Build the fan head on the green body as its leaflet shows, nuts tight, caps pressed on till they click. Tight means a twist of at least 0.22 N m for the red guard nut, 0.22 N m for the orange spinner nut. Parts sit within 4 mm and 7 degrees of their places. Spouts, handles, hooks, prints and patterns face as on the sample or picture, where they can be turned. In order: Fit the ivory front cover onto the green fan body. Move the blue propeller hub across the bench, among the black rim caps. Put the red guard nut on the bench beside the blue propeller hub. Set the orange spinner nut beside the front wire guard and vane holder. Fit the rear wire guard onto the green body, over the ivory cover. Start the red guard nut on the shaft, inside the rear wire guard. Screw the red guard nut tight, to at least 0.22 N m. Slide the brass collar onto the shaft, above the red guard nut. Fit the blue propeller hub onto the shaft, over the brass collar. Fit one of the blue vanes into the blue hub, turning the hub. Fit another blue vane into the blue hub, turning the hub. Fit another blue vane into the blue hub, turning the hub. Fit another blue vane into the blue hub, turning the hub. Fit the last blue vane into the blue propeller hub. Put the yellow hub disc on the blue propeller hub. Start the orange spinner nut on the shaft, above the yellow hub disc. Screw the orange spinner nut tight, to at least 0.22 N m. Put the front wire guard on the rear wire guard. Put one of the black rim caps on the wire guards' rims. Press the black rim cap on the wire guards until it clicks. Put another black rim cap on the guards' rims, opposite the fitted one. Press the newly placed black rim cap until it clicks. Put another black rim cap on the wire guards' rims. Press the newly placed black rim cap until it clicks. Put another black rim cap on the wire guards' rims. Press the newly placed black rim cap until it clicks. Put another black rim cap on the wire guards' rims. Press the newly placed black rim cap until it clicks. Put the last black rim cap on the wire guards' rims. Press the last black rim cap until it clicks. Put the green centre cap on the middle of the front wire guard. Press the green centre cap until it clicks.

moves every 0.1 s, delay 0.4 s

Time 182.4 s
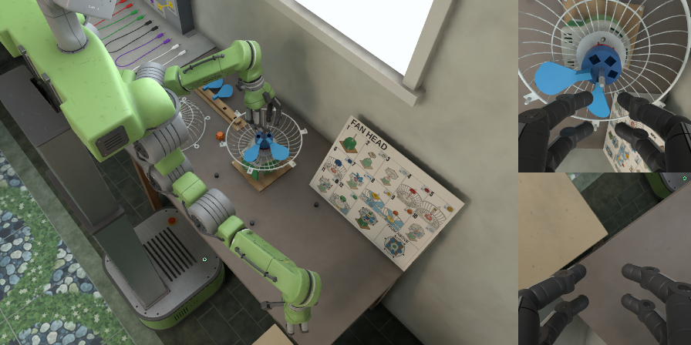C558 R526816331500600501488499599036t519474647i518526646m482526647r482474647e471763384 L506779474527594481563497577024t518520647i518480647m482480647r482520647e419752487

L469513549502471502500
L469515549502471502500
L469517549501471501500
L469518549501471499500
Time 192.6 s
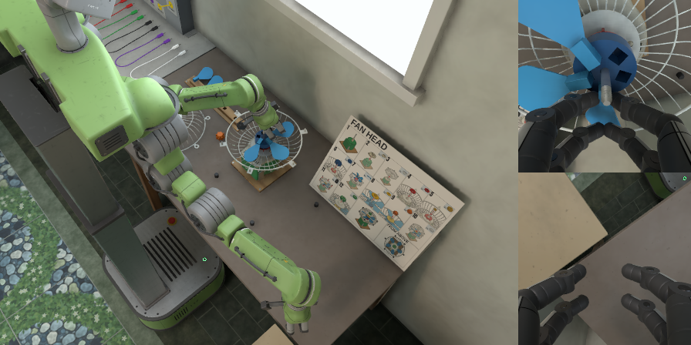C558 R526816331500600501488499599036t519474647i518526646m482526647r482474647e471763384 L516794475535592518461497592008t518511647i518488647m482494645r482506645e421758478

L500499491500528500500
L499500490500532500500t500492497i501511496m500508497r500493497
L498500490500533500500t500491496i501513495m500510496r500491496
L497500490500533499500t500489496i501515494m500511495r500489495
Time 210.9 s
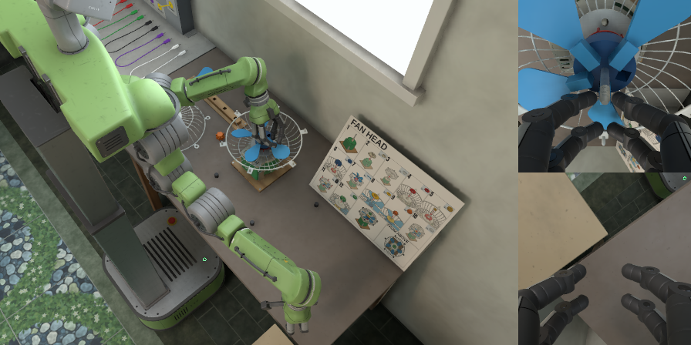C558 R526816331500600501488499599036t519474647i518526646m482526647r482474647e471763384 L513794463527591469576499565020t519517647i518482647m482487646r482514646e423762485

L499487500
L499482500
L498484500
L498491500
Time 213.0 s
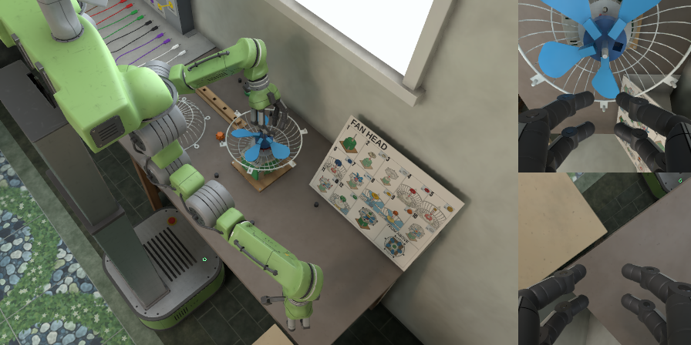C558 R526805331500600500488500599036t519474647i518526646m482526647r482474647e471751384 L513776463527591469576499565022t519519646i518481646m482482647r482519646e425748485

R499488500e500489500 L499488500e501488500
R498487500e500488500 L498487500e501488500
R498487500e500488500 L498488500e501488500
R498487500e500488500 L498487500e501488500
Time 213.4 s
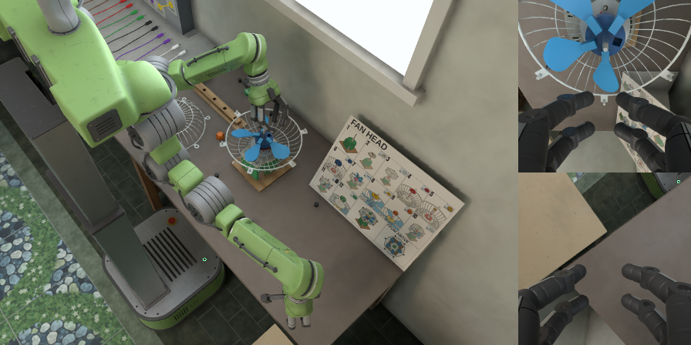C558 R526800331500600500488499599036t519474647i518526646m482526647r482474647e471747384 L513771463527591469576499565022t519519646i518481646m482482647r482519646e424743485

R499487500e500489500 L498487500e501488500
R499488500e500489500 L498488500e501489500
R499488500e500489500 L499489500e501489500
R498489500e500490500 L499489500e501489500
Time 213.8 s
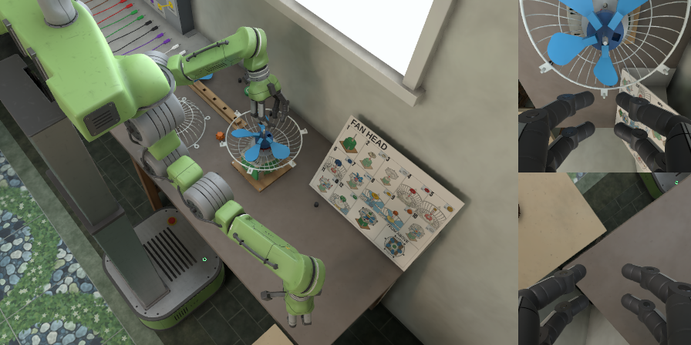C558 R526795331500600500488500599036t519474647i518526646m482526647r482474647e470742384 L513766463527591469576499565022t519519646i518481646m482482647r482519646e425739485

R498490500e500491500 L498490500e501490500
Re500493500 Le500493501
Re500496500 Le500496501
hold
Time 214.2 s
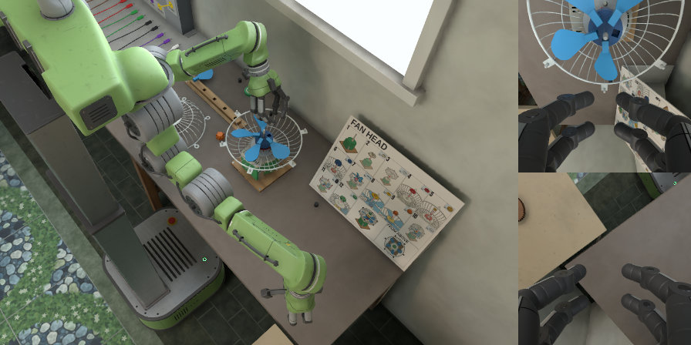C558 R526791331500600500488500599036t519474647i518526646m482526647r482474647e471738384 L513762463527591469576499565022t519519646i518481646m482482647r482519646e425734485

hold
R499499500
L498498501t500501500i500499500m500498500r500501500
L496497504500499500500
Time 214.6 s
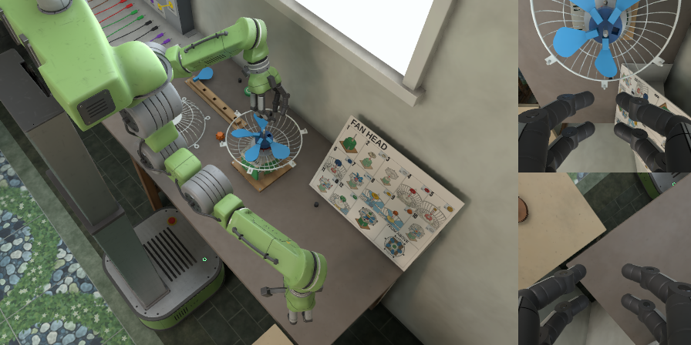C558 R526789331500600501488499599036t519474647i518526646m482526647r482474647e470736384 L513760463527591469576499565022t519519646i518481646m482482647r482519646e424732485

L491499510500496501500
L484505521500492503500r500501500
L477511531499488504500
L471516540500484505500
L467520545500482505500
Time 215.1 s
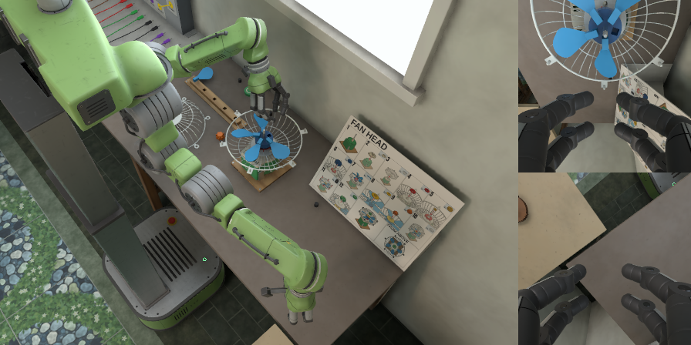C558 R526789331500600501488499599036t519474647i518526646m482526647r482474647e471736384 L512760464527591469575499566023t519520646i518480646m482480647r482519646e423732486

L466521547501481505500
L467521547501480505500
L468521546502479505500
L468522546502479504500
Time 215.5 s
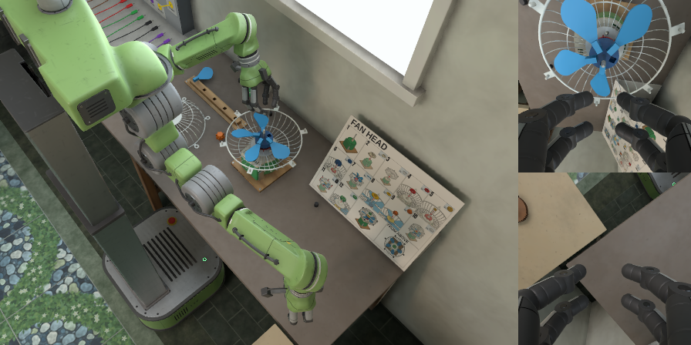C558 R526789331500600501488499599036t519474647i518526646m482526647r482474647e471736384 L503765478528593474562504579024t519520646i518480646m482480647r482520646e412737490

L468522547502479504500
L469522547501479503500
L469522547502479503500
L468523547502479502500
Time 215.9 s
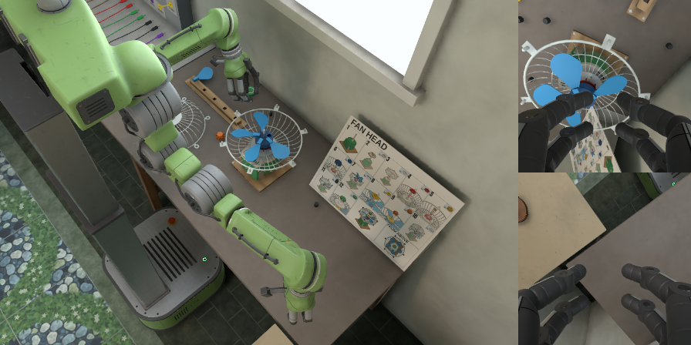C558 R526789331500600501488499599036t519474647i518526646m482526647r482474647e471736383 L490774497528595483536506593024t519520646i518480646m482480647r482520646e400742493

L468523547503480501500
L469524546503480501500
L469524545503480500500
L469525546502479499500
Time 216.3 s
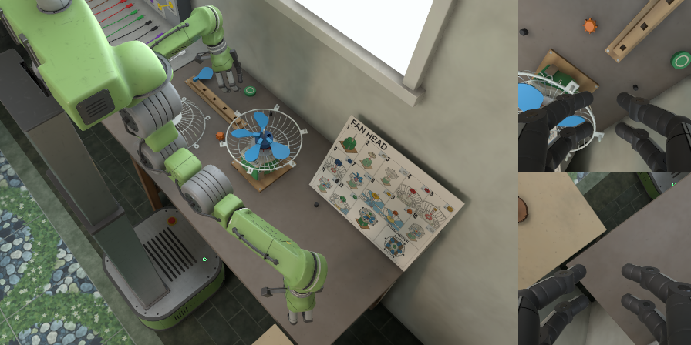C558 R526789331500600501488499599036t519474647i518526646m482526647r482474647e471736383 L478783517528596493507505600024t519520646i518480646m482480647r482520646e391746494

L469525546503480499500
L469525546503480499500
L468526546503481498500
L469527546503481497500
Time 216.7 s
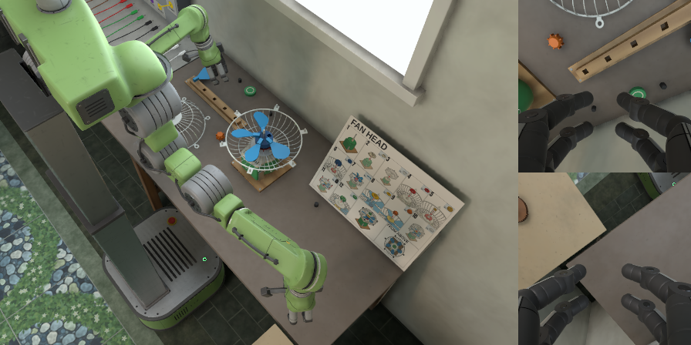C558 R526789331500600501488499599036t519474647i518526646m482526647r482474647e471736383 L465793536528596504478503598024t519520646i518480646m482480647r482520646e384750493

L470526544503482497500
L472524540503484497500
L477520531503488498500
L484515521502492499500
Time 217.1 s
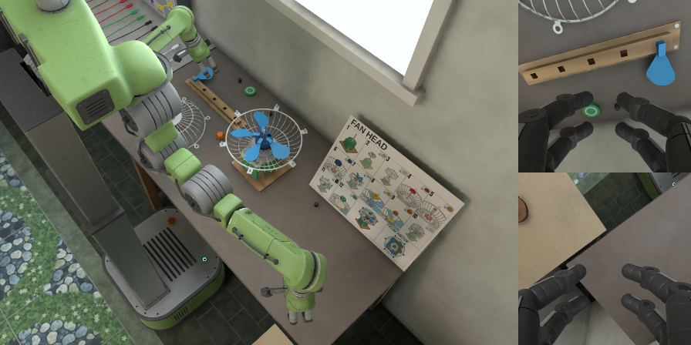C558 R526789331500600501488499599036t519474647i518526646m482526647r482474647e471736383 L453804556527595514452501588024t519520646i518480646m482480647r482520646e381755493

L492514511
L498512504
L499508500501500500500
hold
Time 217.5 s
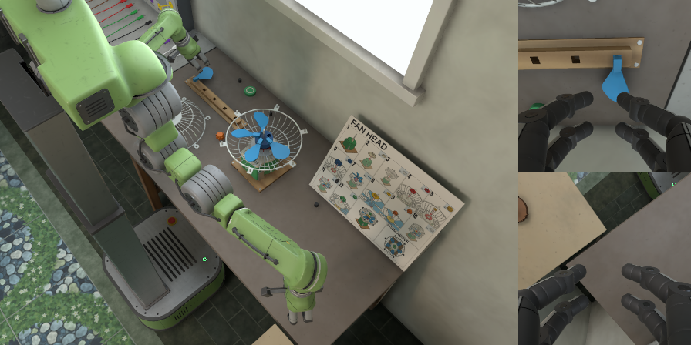C558 R526789331500600501488499599036t519474647i518526646m482526647r482474647e471736383 L443813571527594522436501576024t519520646i518480646m482480647r482520646e381758495

hold
L499508500e500496500
Re500497500 L499518499e500499500
L499524499
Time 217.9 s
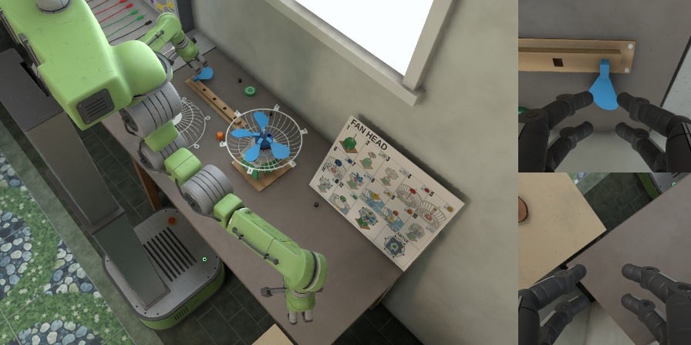C558 R526789331500600501488499599036t519474647i518526646m482526647r482474647e471736383 L442817572527593523434500575024t519520646i518480646m482480647r482520646e381759495

L498524499500500499500
L498519500
L498514500
L499507500
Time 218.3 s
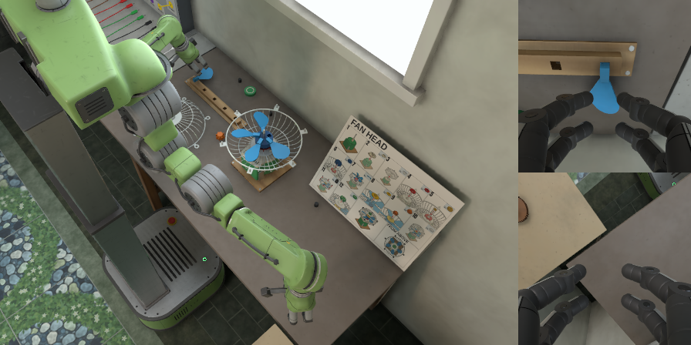C558 R526789331500600501488499599036t519474647i518526646m482526647r482474647e471735383 L442822572527594523434500575024t519520646i518480646m482480647r482520646e381759495

hold
hold
hold
hold
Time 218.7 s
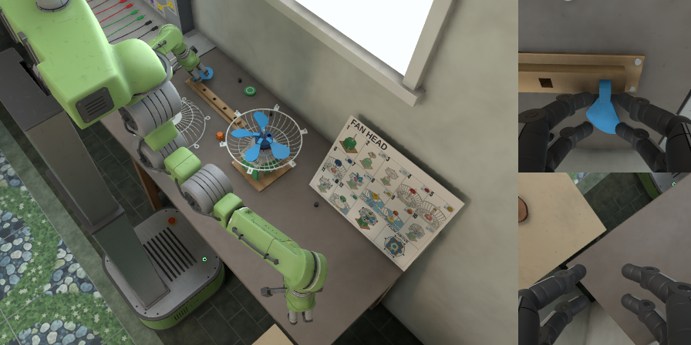C558 R526789331500600501488499599036t519474647i518526646m482526647r482474647e471735383 L442830572527593523434500575024t519520646i518480646m482480647r482520646e381760495

hold
L499501500
hold
Li500499501
Lt500500501
Li500498501
Lt500496500i500504500m500505500r500496500
Lt500495500i500505500
Lt500495500m500505500r500496500
Lt500495500i500505500m500505500r500495500
Lt500495500i500505500m500505500
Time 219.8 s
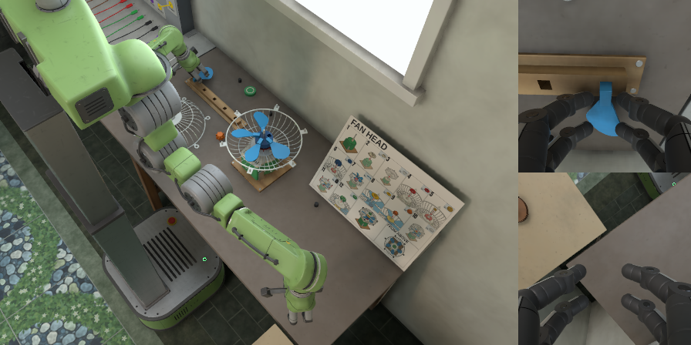C558 R526789331500600501488499599036t519474647i518526646m482526647r482474647e471735383 L442830572527593524434500575022t519519647i518481647m482481647r482519646e381760495

Lt500495500i500505500m500505500r500495500
Lt500499500i500501500m500505500r500495500
Lm500505500r500495500
Lt500500499m500505500r500495500
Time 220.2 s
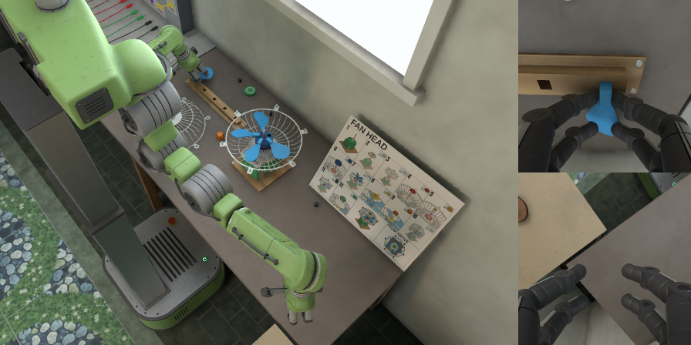C558 R526789331500600501488499599036t519474647i518526646m482526647r482474647e471735383 L442829572527593524434500575011t518513647i518487647m482487647r482514646e381760495

Lm500504500r500495500
Lt500496499i500504499m500503499r500497499
Lt500491497i500511496m500510495r500490495
Lt500486494i500519492m500517490r500484491
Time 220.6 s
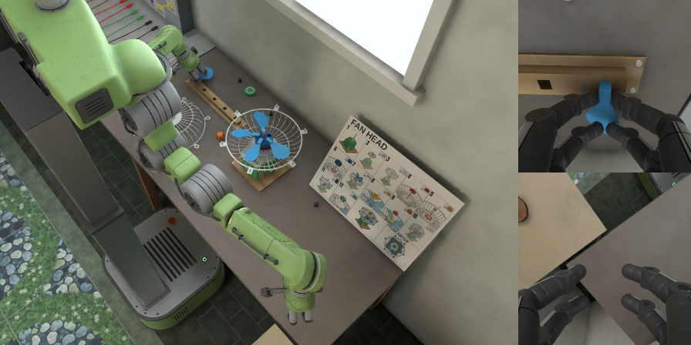C558 R526789331500600501488499599036t519474647i518526646m482526647r482474647e471735383 L442829572527593524434500575010t518513647i518487647m482493647r482508647e381760495

Lt500486493i500521490m500519489r500482490
Lt500486494
hold
hold
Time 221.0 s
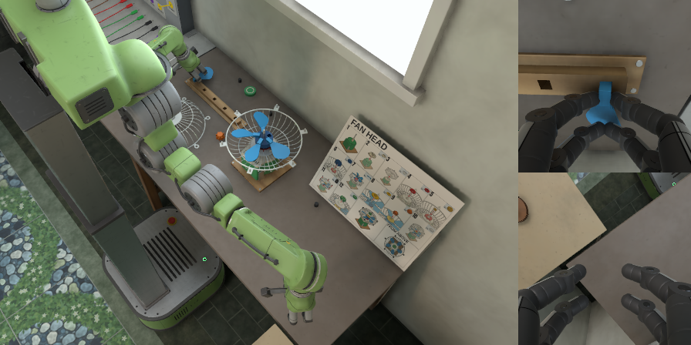C558 R526789331500600501488499599036t519474647i518526646m482526647r482474647e471735383 L442830572527593524434500575007t518511646i518488646m482495646r482506646e381760495

L498496501
L498490500
L500485500t500488495i500517493m500515493r500486493
L503483498t500492497i500511496m500509496r500491496
L513483493500501499500t500494498i500509497m500507497r500493497
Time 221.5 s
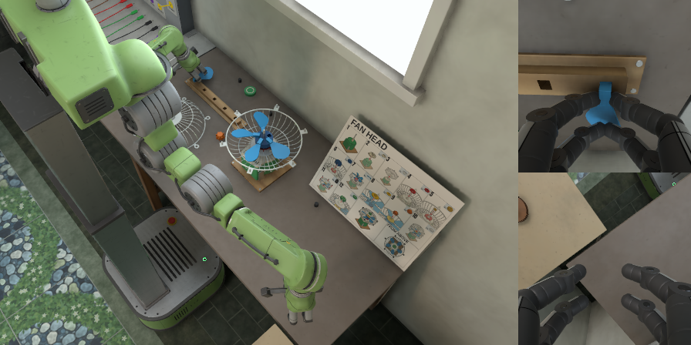C558 R526789331500600501488499599036t519474647i518526646m482526647r482474647e471735383 L442830572527593523434500575007t518511646i518489646m482495646r482506646e381760495

L524482486500502499500i500510496
L535478476499503498500
L542473468499504496500t500493497
L544470461499504495500t500492496i500512495m500510495r500491495
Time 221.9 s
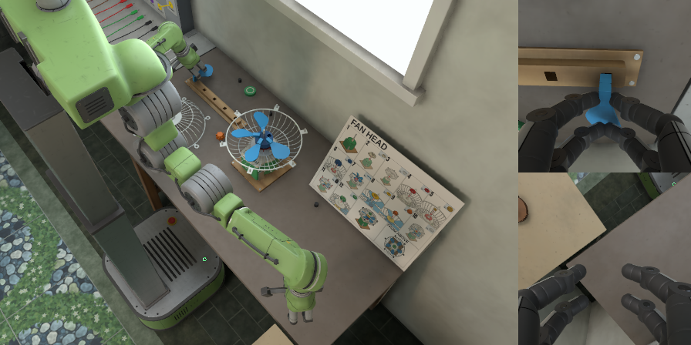C558 R526789331500600501488499599036t519474647i518526646m482526647r482474647e471735383 L443824571527593524434500575007t518511647i518488647m482495646r482506646e381759494

L542468458499504494500t500490496i500514494m500512494r500489495
L540467456499504494500t500489495i500516493m500514493r500487494
L538468454499504493500t500488495i500518492m500515492r500485493
L536469452498504493500t500487494i500520491m500517491r500483492
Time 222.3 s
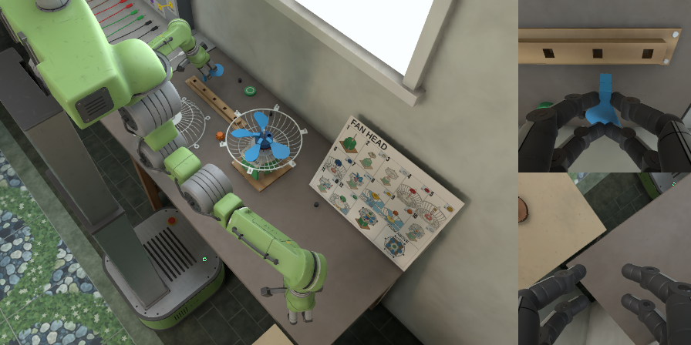C558 R526789331500600500488499599036t519474647i518526646m482526647r482474647e471735383 L458814560532592522438503578008t518512647i518488647m482495646r482506646e382756493

L535469450498505493500t500486493i500520490m500518490r500482491
L533470449498505493500
L532472447499504492500t500486494r500483491
L531475445499504492500
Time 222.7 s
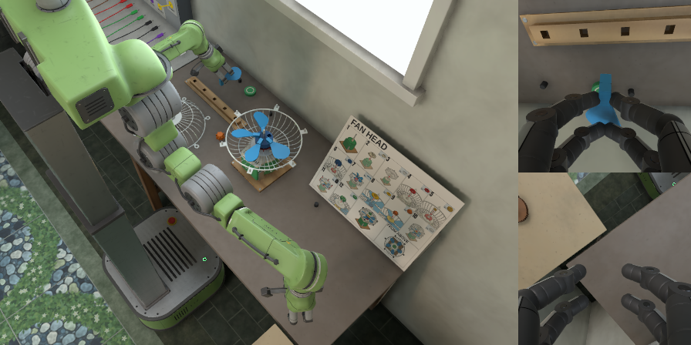C558 R526789331500600500488499599036t519474647i518526646m482526647r482474647e471735384 L475801542540589520442508581007t518511647i518488646m482495646r482506646e383753491

L531477444499505492500t500488495i500517492m500515492r500486493
L530481443498505493500t500487494i500519491m500517491r500484492
L530487442499504493500t500486494i500520491m500518491r500483491
L530493441499504493500
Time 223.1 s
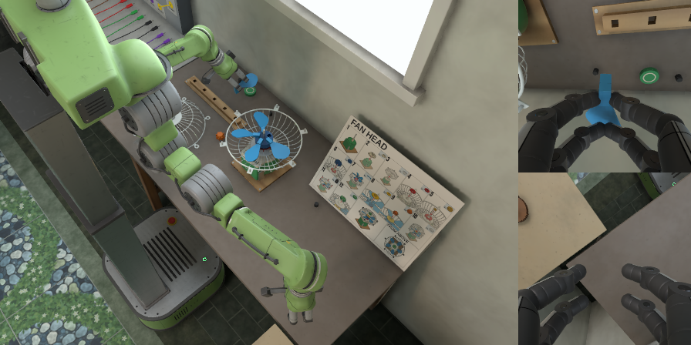C558 R526789331500600500488499599036t519474647i518526646m482526647r482474647e471735384 L489789520550585516448514584007t518511646i518489646m482495646r482506646e386752490

L529498443499504493500
L524504451499504494500
L518509463500503495500
L510512479
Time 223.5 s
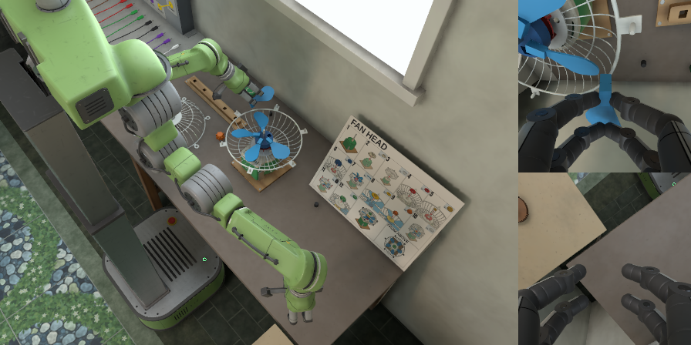C558 R526789331500600500488499599036t519474647i518526646m482526647r482474647e471735384 L502783496559580512454520587007t518511647i518489646m482495646r482506646e392751487

L504511491
L500507498t500488495i500517492m500515492r500486493
Lt500492497i500511495m500509496r500491496
Lt500494497i500509496m500507496r500493497
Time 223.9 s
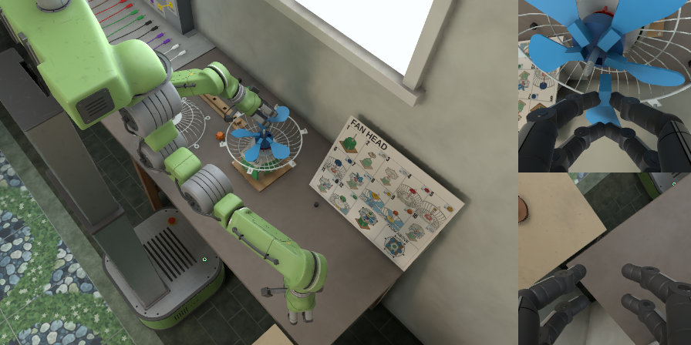C558 R526789331500600500488499599036t519474647i518526646m482526647r482474647e471735384 L512785477565576510460523589007t518511647i518489646m482495646r482506646e397752484

hold
hold
Lm500508497
hold
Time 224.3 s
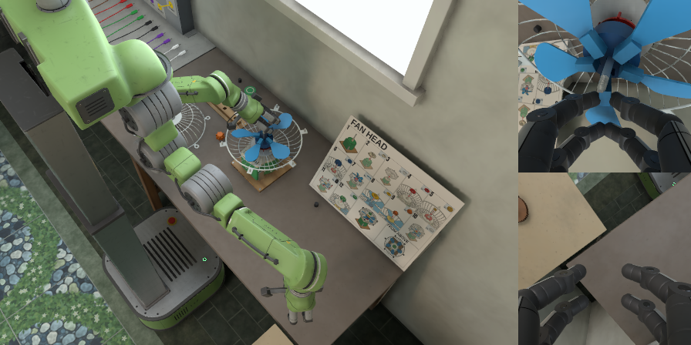C558 R526789331500600500488499599036t519474647i518526646m482526647r482474647e471735384 L513787476565576509460523589007t518511647i518488647m482495646r482506646e397752483

L498498501
hold
hold
hold
L499501500
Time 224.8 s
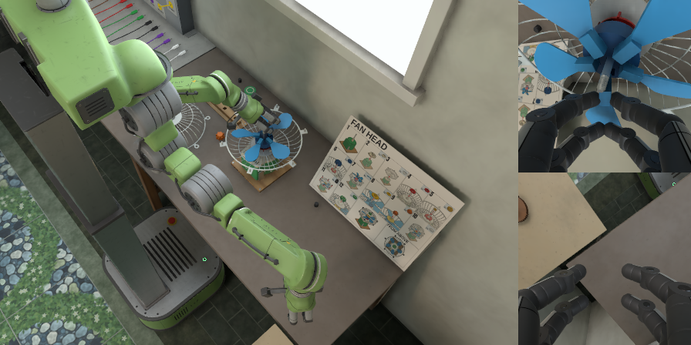C558 R526789331500600501488499599036t519474647i518526646m482526647r482474647e471735384 L513787476565576509460523589008t518512647i518488646m482494646r482506646e397752483

L500503501499501502500
L500504501498501503500
L500504501498501503500
L499503500
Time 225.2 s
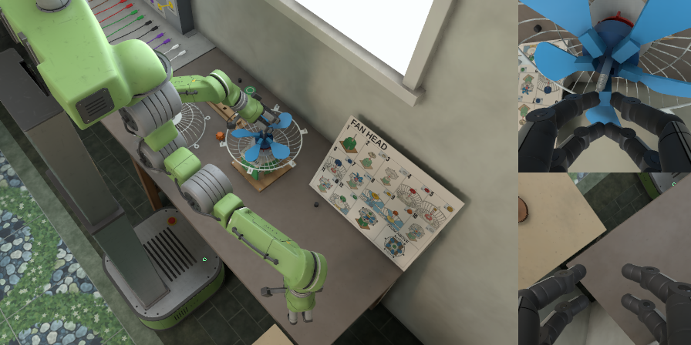C558 R526789331500600501488499599036t519474647i518526646m482526647r482474647e471735384 L513787476565576509460523589008t518512647i518488646m482494646r482506646e397752483

L497502500
L495501501
L496501499503500501500
L499501497508500504500
